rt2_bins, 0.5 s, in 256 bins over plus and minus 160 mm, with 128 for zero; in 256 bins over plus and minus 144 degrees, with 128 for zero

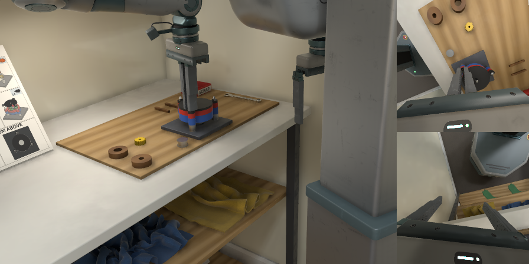R 414 -317 31, 0 0 -100, 0 100 0, 128. L 532 7 93, 0 1 -100, 100 10 0, 9. Base. Camera -481 466 486, 83 -39 -39, -45 -89 -7

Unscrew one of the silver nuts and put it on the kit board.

0 128 128 128 128 128 128 0 128 128 128 128 128 185 242 128 128 128
